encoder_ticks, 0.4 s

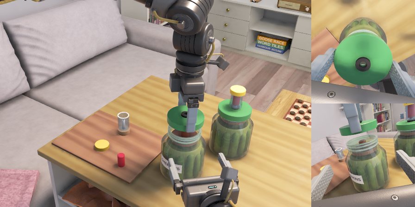R joints 52 29 -98 82 23 16 -120, 585 -5 878, 42 91 0, 91 -42 0, 110. L joints 101 0 -122 60 -67 25 124, 632 96 934, 0 0 -100, -47 -88 0, 92. Torso joints 744. Camera 132 -455 1429, 50 68 -53, 81 -58 2
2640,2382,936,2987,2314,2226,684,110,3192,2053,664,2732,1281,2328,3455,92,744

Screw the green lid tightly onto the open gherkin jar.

2640,2381,936,2986,2314,2227,685,110,3179,2056,667,2730,1290,2314,3459,82,744
